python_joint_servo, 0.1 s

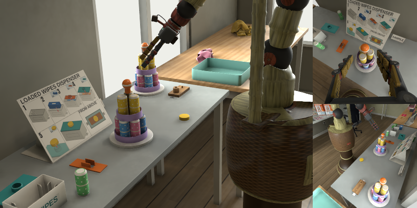R joints -15 -13 30 119 70 23 85, 512 232 370, 43 49 -76, 75 -66 0, 73. Torso joints 282. Camera -828 1301 901, 71 -59 -39, -65 -75 -5
arm.servo_j([-0.258, -0.227, 0.532, 2.072, 1.216, 0.399, 1.480])
arm.gripper.move(0.073)
torso.move(0.282)

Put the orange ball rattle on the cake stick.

arm.servo_j([-0.248, -0.228, 0.499, 2.091, 1.172, 0.413, 1.518])
arm.gripper.move(0.080)
